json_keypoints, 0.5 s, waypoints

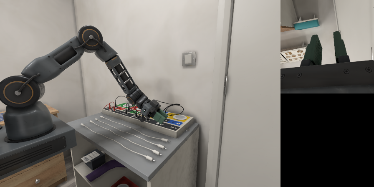R 505 -323 900, 14 -84 -52, 99 15 3, 26. Base. Camera -15 -639 1140, 74 65 -18, 66 -75 -3
{"arm": {"points": [488.5, -222.3, 962.5, 482.9, -326.7, 899.3, 528.1, -319.9, 900.6]}, "base": [0.0, 0.0, 0.000]}

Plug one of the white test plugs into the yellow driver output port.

{"arm": {"points": [485.5, -222.1, 889.7, 481.7, -328.1, 829.2, 526.7, -320.1, 829.6]}}
